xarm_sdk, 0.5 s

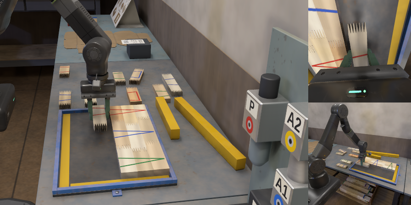R 485 -187 36, 0 0 -100, -100 -1 0, 42. Base. Camera 447 -1388 619, 17 90 -41, 98 -17 2
arm.set_servo_cartesian([485.1, -187.0, 35.7, -180.0, 0.1, -89.6])
arm.set_gripper_position(326)
base.move(0.0, 0.0, 0.0)

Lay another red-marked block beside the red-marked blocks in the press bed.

arm.set_servo_cartesian([485.2, -178.3, 26.6, -180.0, 0.1, -89.6])
arm.set_gripper_position(442)
base.move(0.0, -0.1, 0.0)
